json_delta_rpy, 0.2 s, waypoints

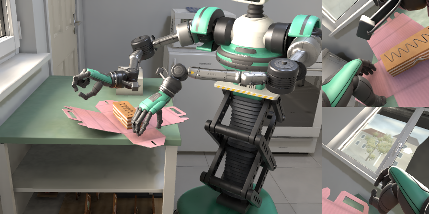R 686 -372 127, 75 -35 -57, 51 -25 82, 3, tips 18 33 107, 19 56 108, 7 45 63, -10 43 56, -22 42 51. L 568 -147 21, -1 -5 -100, -91 41 -1, 74, tips 15 -1 124, 21 -92 125, 5 -88 125, -12 -93 122, -28 -94 108. Base. Camera 1428 485 506, -78 -52 -36, -57 82 4

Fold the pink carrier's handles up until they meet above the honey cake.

{"right": {"position": {"x": 0.2, "y": -4.7, "z": 0.6}, "rotation": {"roll": 0.0, "pitch": 4.1, "yaw": 2.5}, "grip": 0.09, "thumb": {"thumb_x": 0.0, "thumb_y": -5.0, "thumb_z": 0.0}, "index": {"index_x": -1.0, "index_y": 7.0, "index_z": 0.0}, "middle": {"middle_x": 0.0, "middle_y": -1.0, "middle_z": 3.0}, "ring": {"ring_x": 0.0, "ring_y": -1.0, "ring_z": 2.0}, "little": {"little_x": 0.0, "little_y": -1.0, "little_z": 1.0}}, "left": {"position": {"x": -23.5, "y": 3.5, "z": 28.6}, "rotation": {"roll": -0.3, "pitch": -0.6, "yaw": -1.0}, "thumb": {"thumb_x": -0.1, "thumb_y": 0.9, "thumb_z": -0.1}, "middle": {"middle_x": -1.0, "middle_y": -2.0, "middle_z": 0.0}, "ring": {"ring_x": -0.1, "ring_y": -0.5, "ring_z": 0.0}, "little": {"little_x": -0.1, "little_y": -0.2, "little_z": 0.0}}, "base": {"forward": 0.0, "left": 0.1, "turn_left": 0.0}}
